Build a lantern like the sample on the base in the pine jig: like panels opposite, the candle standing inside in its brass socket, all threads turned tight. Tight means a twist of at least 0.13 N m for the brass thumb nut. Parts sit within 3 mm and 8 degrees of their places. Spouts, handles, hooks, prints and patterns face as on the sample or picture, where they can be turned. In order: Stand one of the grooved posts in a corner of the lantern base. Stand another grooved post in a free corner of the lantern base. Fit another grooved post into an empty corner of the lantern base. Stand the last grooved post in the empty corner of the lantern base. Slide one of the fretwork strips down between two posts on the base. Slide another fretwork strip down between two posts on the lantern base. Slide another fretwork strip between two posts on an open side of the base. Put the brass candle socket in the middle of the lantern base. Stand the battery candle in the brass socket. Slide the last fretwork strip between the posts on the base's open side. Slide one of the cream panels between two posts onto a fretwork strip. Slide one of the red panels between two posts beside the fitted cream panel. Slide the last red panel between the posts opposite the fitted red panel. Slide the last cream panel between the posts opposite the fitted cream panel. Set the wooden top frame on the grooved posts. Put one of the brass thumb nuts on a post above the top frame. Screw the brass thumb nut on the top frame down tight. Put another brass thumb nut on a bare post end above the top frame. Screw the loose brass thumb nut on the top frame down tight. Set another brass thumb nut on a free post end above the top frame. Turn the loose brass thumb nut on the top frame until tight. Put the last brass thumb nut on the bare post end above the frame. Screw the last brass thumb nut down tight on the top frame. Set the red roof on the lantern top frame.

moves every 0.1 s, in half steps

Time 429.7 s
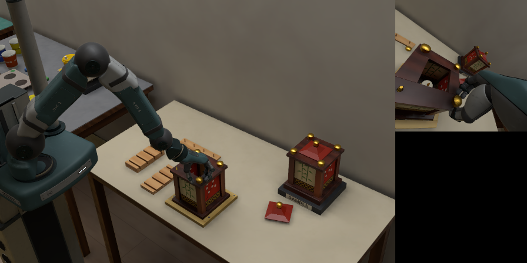C536 R483795583503600491595500533034t515522625i524571625m507571625e416664566

R495500505468452485500t500507500i500495500m500494500
R493500505466450481500t500504499i500498500m500498499
R493500505469454477500t501514497i500494499m500494498
R495500503482472485500t500505500i500495500m500495500
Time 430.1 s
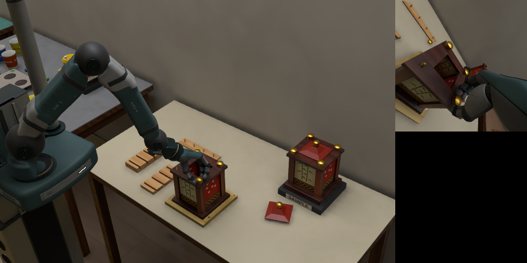C536 R483795583523593472578500563023t515529624i524567625m507567624e416664568

R500500500496494497500t500502501m500497501
R502500498515520510500t500503499i500499500m500499500
R505500497525538520500t501516495i499494498m499495497
R505500495531546521500t503526489i498489496m499489495
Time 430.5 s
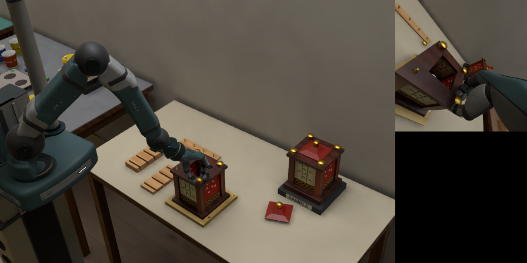C536 R483795583513597479586500552017t515532624i524565625m506565624e415664568

R505500495532548517500t503526489i498488496m499488495
R505500495532548513500t503527489i498485495m500486495
R505500493531548511500t503526489m500487495
R503500492531546507500
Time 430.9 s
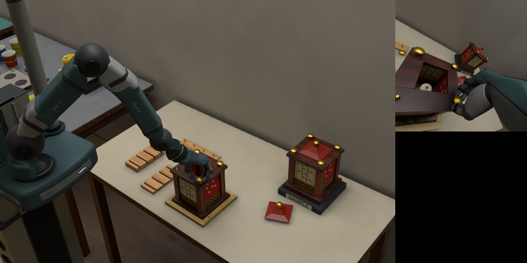C536 R483795583500600500598500519015t516533624i524563625m506563624e416664566

R501500494534546505500
R499500494534548501500
R499500494536548499500t503524490i498488496m500489496
R497500493539548496500t502520493i498490497m500492498
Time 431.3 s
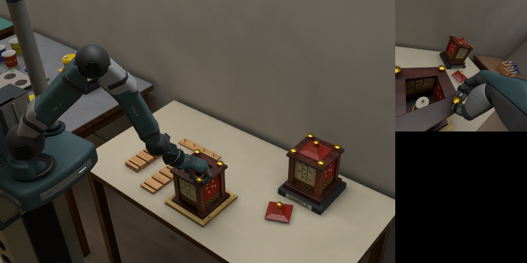C536 R483795583504597526599500484016t515533624i525563625m506564624e417665564

R497500493537544493500t502517494i498492497m500493498
R499500496525528494500t501506498i499497499m500498499
R500500500508510497500t500499500i500501500m500501500
R502498502485484504500t500497500i500503500m500503500
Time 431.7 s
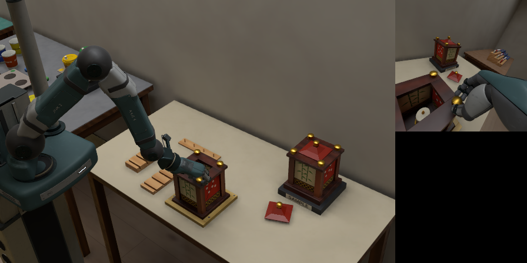C536 R483795582512592537595500469019t515530624i525565625m506564624e418666564

R503498507466462509500t500496500i500505500m500506500
R503500508461452506500t500492500i499506500m500507501
R503500508461450502500i499504500m500504501
R501500506464452501500t500496500
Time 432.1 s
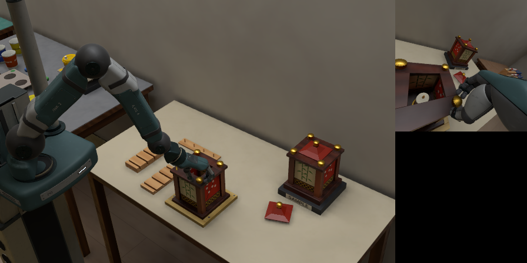C536 R483795583500599512600499503032t515523624i524571625m506571625e416665565

R499500506466454497500
R499500506469454493500
R497500508469452491500
R497500508467452489500
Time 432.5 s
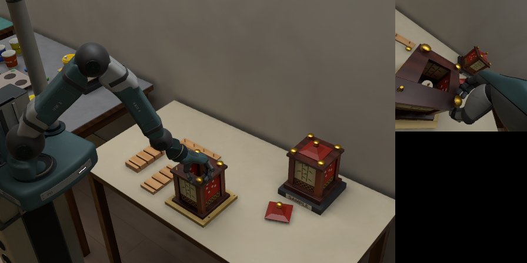C536 R483795583505599488593500537033t515523624i524571625m506571625e416664566

R495500505468452485500t500505500i500494500m500495500
R493500503468452481500t500503500i500498500m500499500
R493500505469456477500t501512498i499495499m500495499
R495500503482472485500t500508500i500495500m500496500
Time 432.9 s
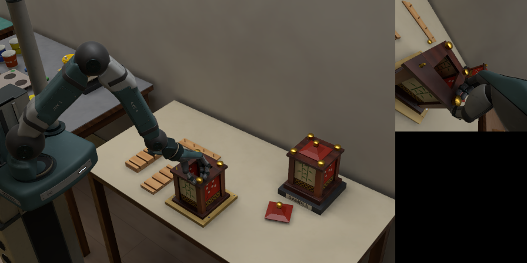C536 R483795583525592471576500565021t516530623i523566625m506567625e416664568

R500500500496494497500t499502501i500496501
R503500496513518510500t499497501i500501501m500501501
R505500497525538520500t500509497i499496498m500496498
R505500495531546521500t502521492i499490496m499490496
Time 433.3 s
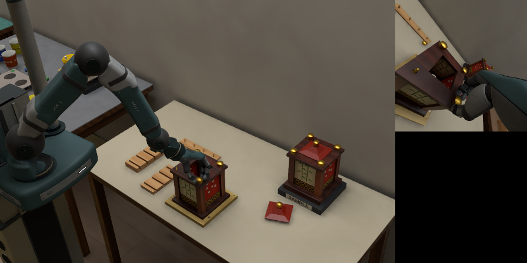C536 R483795583513597479586500552018t515532624i523564625m506565625e416664568

R505500495530546516500t503523491i499488496m499489495
R503500496519528509500t502516494i499492497m500492497
R502500498508510503500t502518494i498490497m500491497
hold
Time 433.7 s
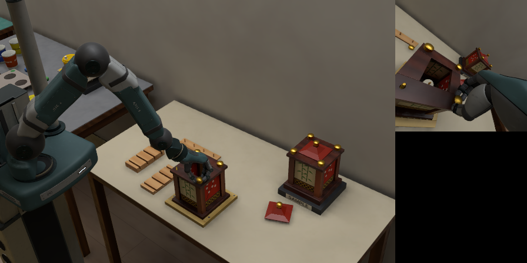C536 R483795583504599489593500536016t516532623i524564625m506563624e416664567

R500500500500500500500t501520493
R500500498502504500500i499489497m500491497
R501500496514520504500t501521492
R503500494525536508500t501522492
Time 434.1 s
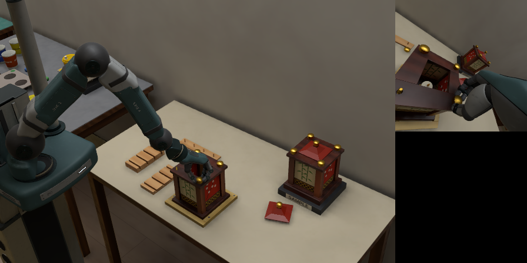C536 R483795583502600495596500527015t516533623i524563625m506563624e416664566

R501500494531544507500t502523491i498488496m499489496
R501500494534546505500t502525490i497487496
R499500494534548503500t502527489i497487495m500488495
R499500492536548499500
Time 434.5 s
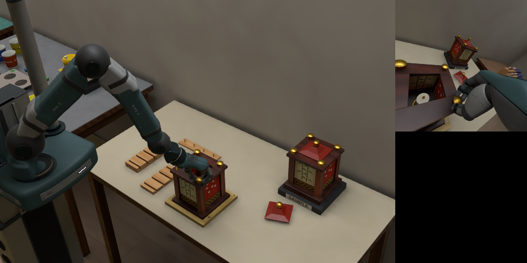C536 R483795583501599516600500497015t516532623i524563625m506563624e416664565

R497500493537548495500i498486495
R495498493537544493500t502521492i498490496m500491497
R497498495525528494500t500507498i499497499m500497499
R498498500508508497500t500499500i499501500m500501500
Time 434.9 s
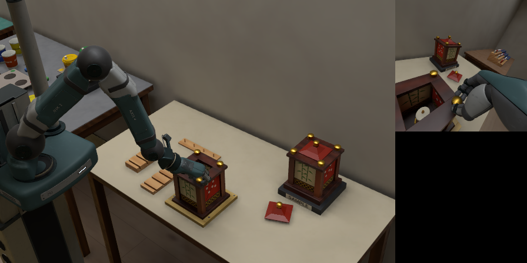C536 R483795582513592538595500468017t516531624i524564625m506563624e418666564

R501498504486484502500t500497500i500503500m500503500
R503498507467462507500t500496500i500505500m500505500
R503498508461452506500t499493500i500506500m500508501
R503500508463452505500i500504500m500505501
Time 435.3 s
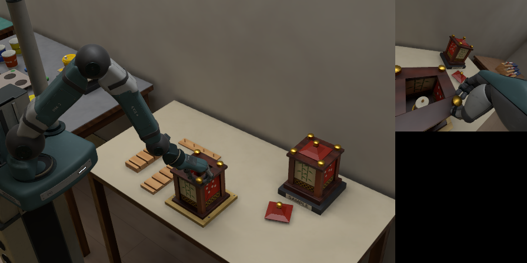C536 R483795583502598518600499494029t515525624i524570625m506570624e417665564

R501500506465452501500
R499500506466452497500
R499498508467452493500
R497500508469454491500
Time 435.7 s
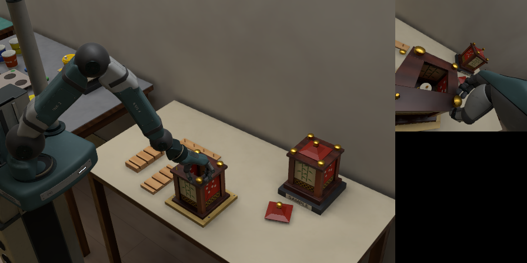C536 R483795583502600494596500529033t515523624i524571625m506571625e416664566

R497500506469454489500
R495500505468452485500t500505500i500494500m500495500
R493500505467452479500t500503500i500497500m500499500
R493500505469456477500t501512498i499494499m500495499
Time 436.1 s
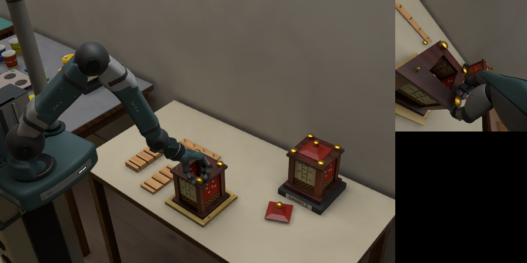C536 R483795583520594474580499560026t515526624i524567625m506568625e416664568

R495500503480472487500t500503500i500495500m500496500
R500500500494494497500t500502501
R502500498509514507500t500495501i500501500m500497501
R503500496518526513500m500496500
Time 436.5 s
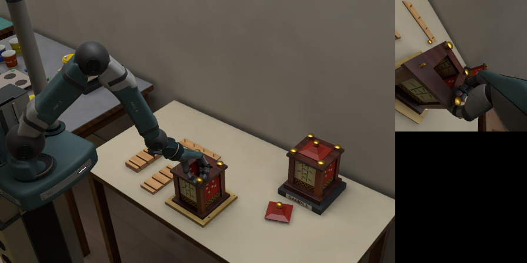C536 R483795583521594473579500561022t515528624i524565625m506565625e416664568

R503500496522530515500t501508498i499494499m500497499
R503500496522532515500t502521494i499488497m499492496
R503500496520532513500t503530489i498483495m499487494
R503500496521532509500m499487494
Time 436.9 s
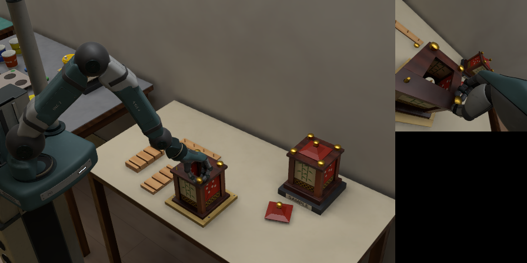C536 R483795583508598484590500544016t516532624i524562625m506563624e416664567

R501500496521532507500t503527489i497484494
R501500494521532507500
R501500494521532507500
R501500494521530505500
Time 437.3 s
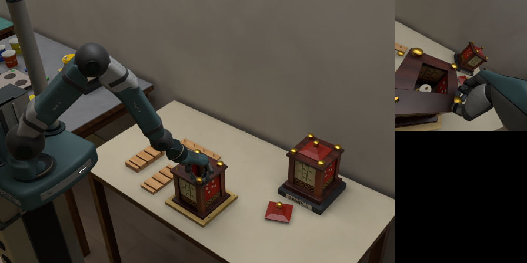C536 R483795583500600500598500519015t516532624i524562625m505562624e416664566

R499500496522530503500
R499500496522532503500
R499500496522532501500
R499500496522532499500
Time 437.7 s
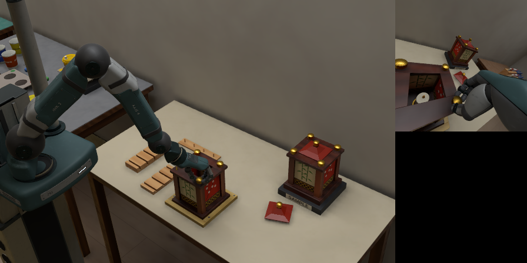C536 R483795583501599517600500496015t517532624i524562625m505562623e416664565

R497500495525532498500t501528488m501489496
R497500495525532498500
R496500497525530496500
R496498497525528494500
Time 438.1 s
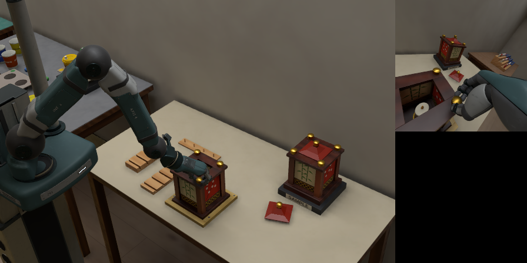C536 R483795582508595531597500476016t517532624i524563626m506562624e417665564

R496498499517518496500
R498498502508508499500
hold
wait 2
Rt500515495i498491497m500494498
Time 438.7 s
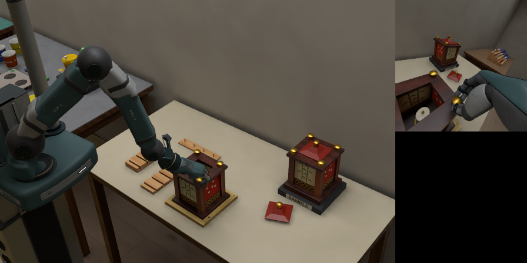C536 R483795582512592538595500468016t516532624i524563626m506562624e418666564

Rt500501500i500499500m500499500
Rt500498500i500502500m500502500
Rt500496500i500504500m500504500
Rt500492500i499508500m500509501
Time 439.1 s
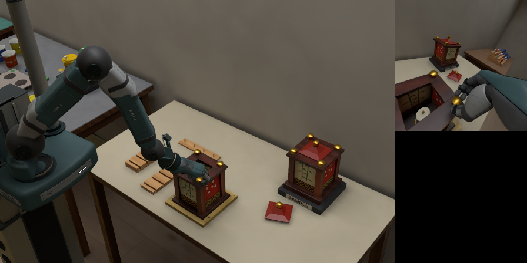C536 R483795582512592538595500468023t516528624i524567626m506565624e418666564

Rt499493500i499507499m500509501
Rt499496500i500504499m500504501
Ri500500499
Ri500499500
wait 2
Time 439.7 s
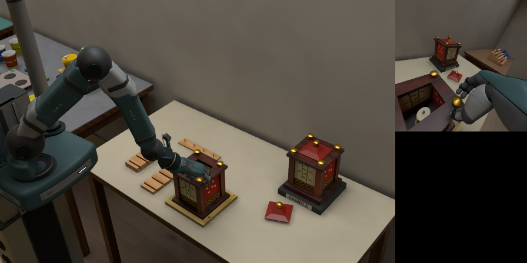C536 R483795583512592538595500468033t515522624i524571625m506571625e418665564

R502500502483482504500
R504500503467462507500
R505498505461454506500
R503500507463452503500
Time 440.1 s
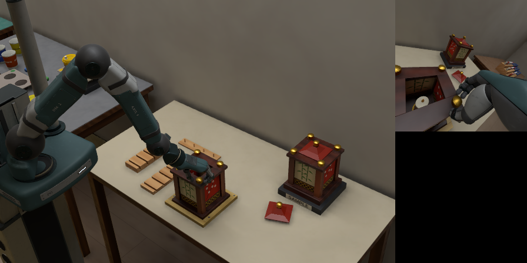C536 R483795583501598518600500494033t515522624i524571625m506571625e417665564

R501500506466452499500
R499500506466452497500
R499498506469454493500
R497500508469454491500
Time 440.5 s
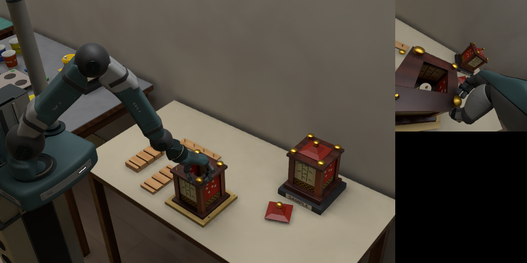C536 R483795583502600494596499528033t515522624i524571625m506571625e416664566

R495500507467452489500
R495500505468452485500t500505500i500495500m500495500
R495500503469452479500t500511500i500489500m500488500
R493500503469454477500t500506500i500494500m500495500
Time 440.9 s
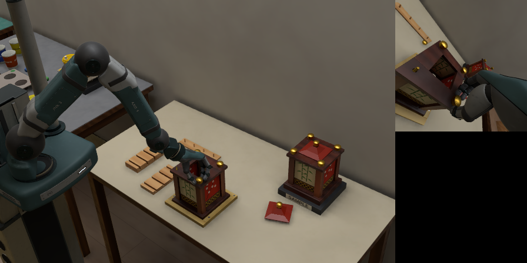C536 R483795583517596476583499556024t515527624i524566625m506566625e416664568

R495500503480472487500t501507498i499497499m500497498
R498500502494494497500t502515495i498493497m499494496
R500500498509514507500t503525490i498488496m499488495
R502500498518526513500t503526490i498487496
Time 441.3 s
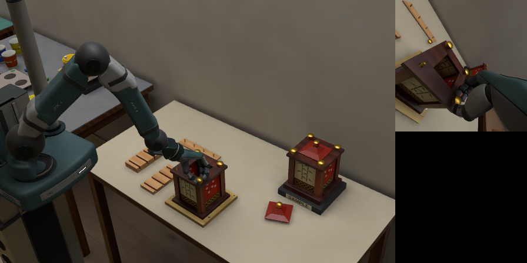C536 R483795583521594473579500561016t516532623i523564625m506563624e416664568

R502498498522532515500t503526490i498485495m500488496
R503500496522532515500
R503500496520532513500m500488495
R503500496521530509500t502525489
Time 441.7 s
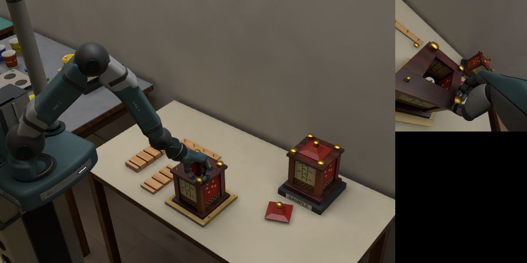C536 R483795583507599485591500541016t516532623i523564625m506563624e416664567

R503500496521532507500
R503500496521532507500
R501500496521532507500
R501500496521532505500
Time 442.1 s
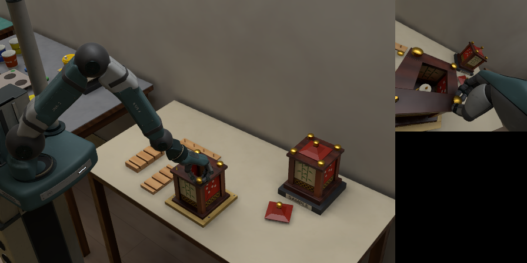C536 R483795583500600500598500519015t516532623i523564625m506562624e416664566

R501500496522530503500
R499500496522530503500
R499500496522532501500
R499500496524532499500
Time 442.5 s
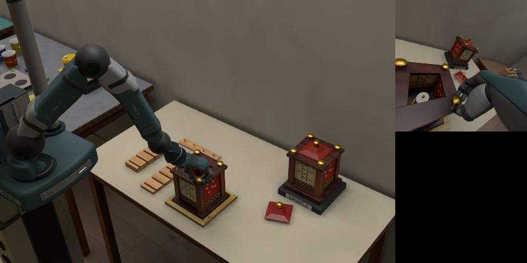C536 R483795583500599514600500499016t516532623i523564625m506562624e416664565

R498500498525532498500
R498500498525530498500t501526489m500489496
R496500497527530496500
R496500497525528494500
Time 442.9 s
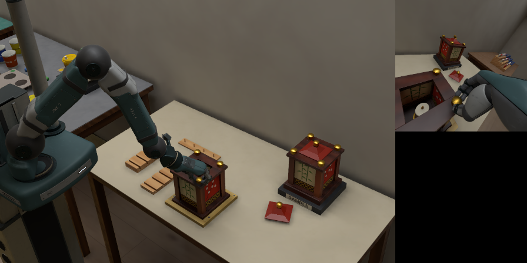C536 R483795582510594533596499474016t513532623i523564625m506563624e417665564

R498500498517518496500
hold
R500500500502502500500
hold
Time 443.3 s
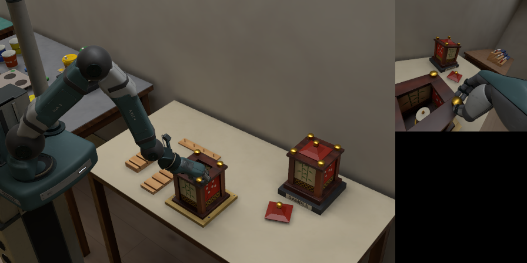C536 R483795582513592538595500468015t512533623i523563625m507563624e418666564

hold
Rt504520493i499490496m499491496
Rt501507498i500497499m500497499
Rt500499500i500501500m500501500
Rt500497500i499504500m500503500
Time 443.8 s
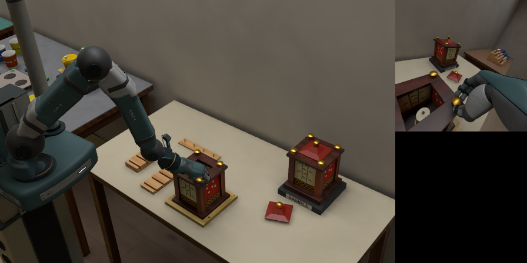C536 R483795582513592538595500468017t512531623i524564625m507563624e418666564

Rt500496500i499505500m500506500
Rt502492500i500507500m500507500
Rt502493501i500504501m500505501
Rt502496501
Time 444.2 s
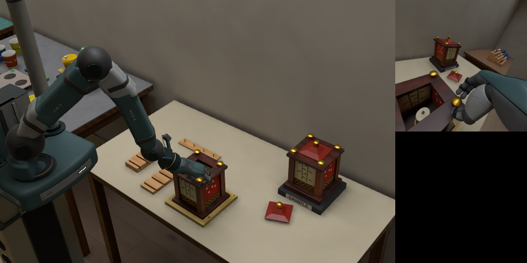C536 R483795582513592538595500468031t513524623i524571625m506570624e418666564

hold
hold
R502500502483482504500t501500500
R503500505467462507500
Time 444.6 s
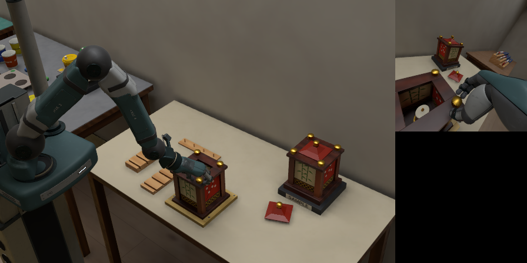C536 R483795582508595531597499476033t515523624i523571626m506571625e417665564

R503498507461452506500
R501498506463452503500
R501498506466452499500
R501500506466454497500
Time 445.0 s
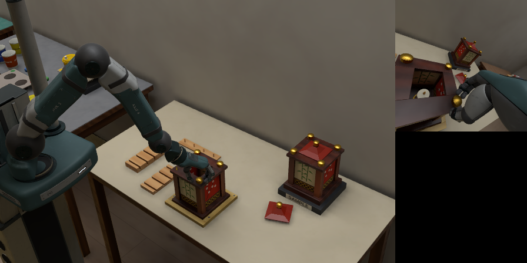C536 R483795583500600506599499512033t515523624i523571626m506571625e416664565

R499500508468454495500
R497500508469454491500
R497500506468452487500
R495500505468452485500t500505500i500493499m500494500
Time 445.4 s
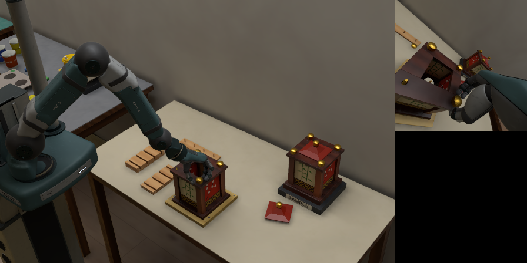C536 R483795583509598483589499545032t515523624i523570626m506571625e416664567

R493500505468452481500t500503500i500497500m500499500
R493500505469456479500t501512498i500493499m500495499
R496500501480472485500t500503500i500495500m500495500
R500500500495494495500t500502500m500496500
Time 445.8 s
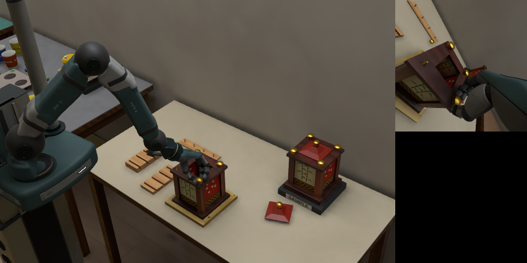C536 R483795583526592471575500566020t516530624i524565626m506565625e416664568

R502500498509514507500t499496501i500501500m500496500
R503500496518526515500t500506499i500496499m500497499
R503500496522530515500t501517495i499490497m499492497
R503500496522532513500t503526490i498485495m499488494
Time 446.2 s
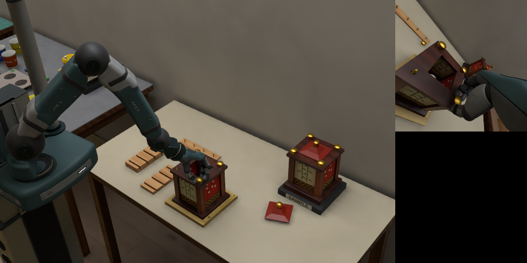C536 R483795583513597479586499552016t515532623i524563625m506563625e416664568

R503500496520532513500t502518494i498490497m499491496
R503500496521532511500t503518494i498489496m500490496
R503500494521532509500
R503500494521532507500i498489497m500491497
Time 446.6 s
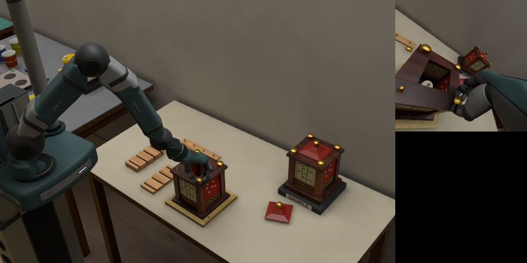C536 R483795583502600493595500530015t514532624i524562625m506563624e416664566

R501500494521532505500
R501500494521532505500
R501500494522530503500t504522492i498488495m500490496
R499500494522530501500t504525491i497486495m499488496
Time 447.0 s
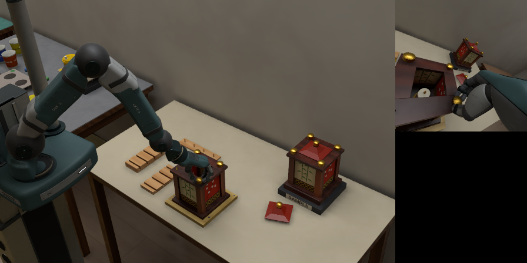C536 R483795583500600506599500510015t514532624i524562625m506562624e416664565

R499500494522532501500t505528489i497485494m499487495
R499500494524532501500
R499500494524532499500
R497500493525532496500
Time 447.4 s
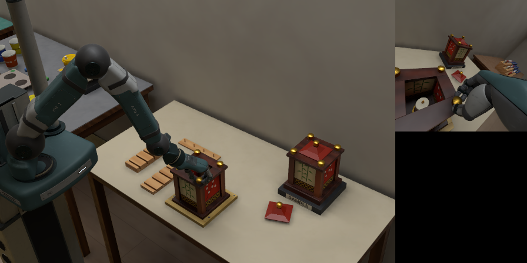C536 R483795583503597523599500487015t514532624i524562625m506562624e417665564

R497500493525532494500
R497500495525528494500
R497500495517518496500
R498500498508508499500
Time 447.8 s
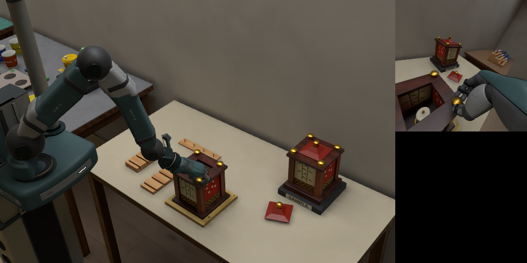C536 R483795583512592537595500469015t513532624i524562625m505563624e418666564

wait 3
Rt504514496i498492498m500494498
Rt500501500i500500501m500499500
Rt500498500i500502500m500502500
Rt500496500i500504499m500504500
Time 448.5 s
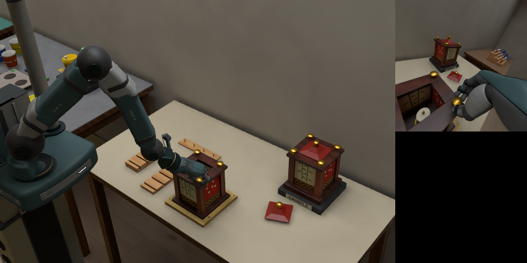C536 R483795582513592538595500468018t512530624i525563626m505564625e418666564

Rt501492500i500508499m500508500
Rt502492500i499508499m500508500
Rt502495500i499505500m501504501
Rt501499500i500501500
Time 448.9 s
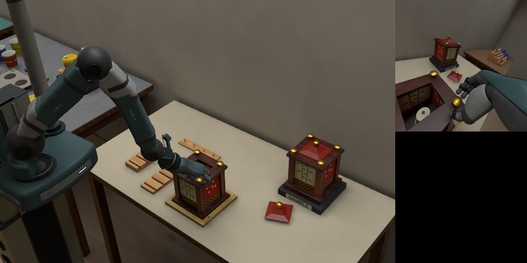C536 R483795582513592538595500468034t514522624i524572625m506572625e418666564

hold
Rt501501500
Rt501500500
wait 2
R502500502483482504500
R503500505467462507500
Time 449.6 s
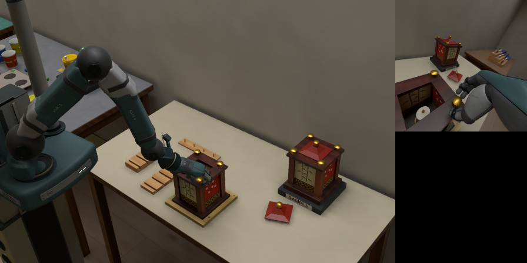C536 R483795582510593534596500473033t515523624i524571625m506571625e417665564

R503498507461454506500
R501500506463452503500
R501500506466452499500
R501500506466452497500
